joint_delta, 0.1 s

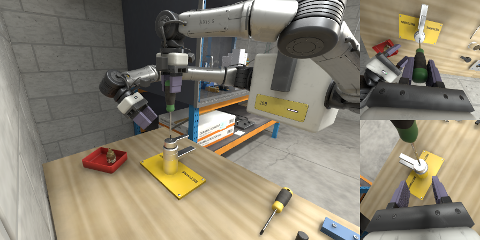R joints 96 31 -100 61 -39 98 76, 588 -184 208, -50 50 -71, 71 71 0, 52. L joints 118 -7 -102 63 120 -90 75, 528 -128 327, 2 1 -100, -15 99 1, 28. Torso joints 323. Base. Camera 804 343 426, -52 -78 -36, -84 55 2

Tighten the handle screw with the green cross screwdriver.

R499500500499499499499500 L516490466491536514764472 T502 B500500500
